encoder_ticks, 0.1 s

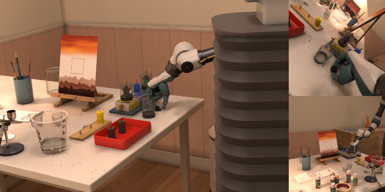R joints -18 22 93 6 -39 25, 337 -387 749, 0 0 -100, 96 -26 0, 22, tips 15 28 124, 24 65 125, 6 65 125, -10 40 66, -21 39 59. Torso joints 446. Base. Camera 205 1306 1338, 10 -95 -31, -99 -9 -6
1842,2298,3101,2115,1599,2336,22,15,28,124,24,65,125,6,65,125,-10,40,66,-21,39,59,446,0,0,2048

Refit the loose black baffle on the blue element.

1847,2295,3096,2115,1601,2333,17,15,32,124,24,60,125,6,61,125,-10,40,66,-21,39,59,446,0,0,2048
